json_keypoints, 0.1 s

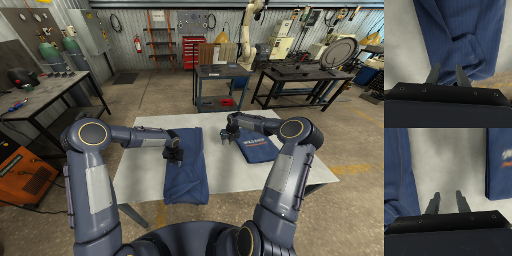R 584 -296 954, 9 0 -100, 0 -100 0, 36. L 473 45 941, 2 -1 -100, -27 -96 0, 35. Base. Camera 57 -10 1607, 73 -7 -68, -10 -99 0
{"right": {"points": [573.3, -295.8, 1073.3, 584.4, -267.6, 953.9, 584.2, -323.4, 953.8]}, "left": {"points": [470.0, 45.8, 1060.6, 465.0, 18.4, 940.7, 480.2, 71.5, 940.6]}, "base": [0.0, 0.0, 0.000]}

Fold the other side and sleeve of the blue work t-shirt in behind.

{"right": {"points": [573.2, -295.7, 1073.3, 584.3, -267.6, 953.9, 584.1, -323.3, 953.8]}, "left": {"points": [490.9, 85.1, 1065.4, 490.8, 57.2, 945.5, 501.5, 111.4, 945.6]}, "base": [0.1, 0.0, 0.000]}
